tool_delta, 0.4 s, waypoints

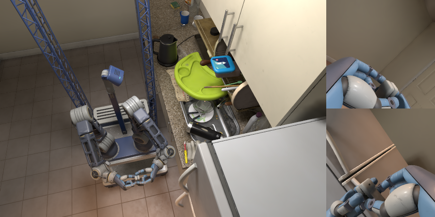R -153 1172 327, 97 -2 26, 26 -14 -96, 4, tips 16 28 104, 15 50 105, 6 38 53, -9 36 47. L -142 1153 329, -96 -13 -26, -27 0 96, 17, tips 12 -18 104, 13 -60 105, 5 -37 63, -8 -34 56. Camera 2238, -1 84 55, 100 1 0

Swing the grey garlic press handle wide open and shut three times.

R500500500500500500496t504525489i502478490m500500500r500500500 L500500501500500500493t500495500i499505500m500500500r500500500
